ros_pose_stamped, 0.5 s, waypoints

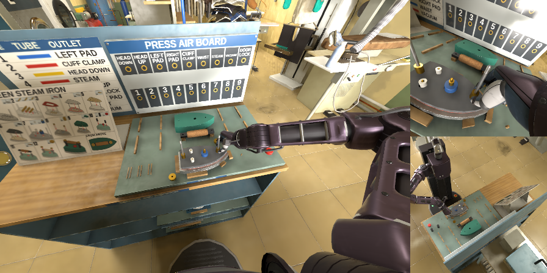R 463 -101 81, -3 37 -93, 100 7 0, 3, tips 11 27 104, 16 48 105, 6 37 53, -8 36 47, -18 35 43. Base. Head -6 47. Camera 130 -11 518, 68 -7 -73, -10 -99 0
pose: {position: {x: 0.4628, y: -0.1007, z: 0.0807}, orientation: {x: -0.668, y: -0.720, z: -0.130, w: 0.140}}
gripper: {position: 0.0032}
thumb: {thumb_x: 0.0113, thumb_y: 0.0271, thumb_z: 0.1040}
index: {index_x: 0.0157, index_y: 0.0485, index_z: 0.1054}
middle: {middle_x: 0.0057, middle_y: 0.0374, middle_z: 0.0530}
ring: {ring_x: -0.0082, ring_y: 0.0361, ring_z: 0.0469}
little: {little_x: -0.0183, little_y: 0.0348, little_z: 0.0430}
base: {forward: 0.0000, left: 0.0000, turn_left: 0.000}
head: {pan: -0.105, tilt: 0.821}

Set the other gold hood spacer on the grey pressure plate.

pose: {position: {x: 0.4629, y: -0.1004, z: 0.0776}, orientation: {x: -0.668, y: -0.719, z: -0.131, w: 0.139}}
gripper: {position: 0.0000}
thumb: {thumb_x: 0.0160, thumb_y: 0.0453, thumb_z: 0.0980}
index: {index_x: 0.0171, index_y: 0.0311, index_z: 0.0976}
middle: {middle_x: 0.0057, middle_y: 0.0375, middle_z: 0.0529}
ring: {ring_x: -0.0083, ring_y: 0.0362, ring_z: 0.0466}
little: {little_x: -0.0180, little_y: 0.0348, little_z: 0.0430}
base: {forward: 0.0002, left: -0.0002, turn_left: 0.000}
